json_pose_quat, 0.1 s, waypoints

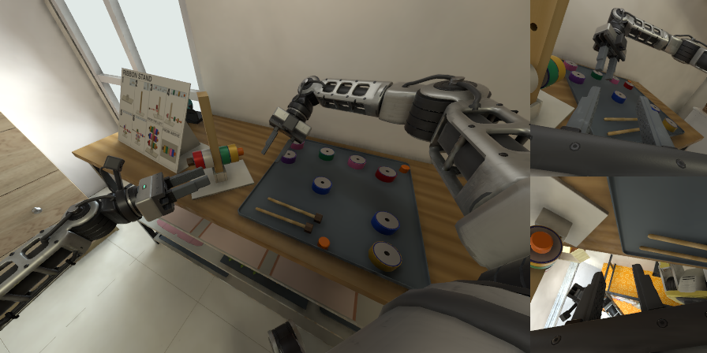R 500 -214 119, -25 69 -68, -67 -63 -39, 35. L 449 -15 146, 14 -99 6, -96 -12 26, 46. Base. Head -23 42. Camera 117 -32 414, 69 -29 -67, -39 -92 0
{"right": {"position": [0.500, -0.214, 0.119], "rotation": [0.310, -0.867, 0.299, 0.251], "gripper": 0.035}, "left": {"position": [0.449, -0.015, 0.146], "rotation": [0.544, 0.572, -0.380, 0.483], "gripper": 0.046}, "base": [0.000, 0.000, 0.000], "head": [-0.399, 0.731]}

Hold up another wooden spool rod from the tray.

{"right": {"position": [0.474, -0.215, 0.115], "rotation": [0.260, -0.914, 0.204, 0.237]}, "left": {"position": [0.453, -0.057, 0.136], "rotation": [0.596, 0.539, -0.286, 0.522]}, "base": [0.000, 0.000, -0.001], "head": [-0.404, 0.730]}
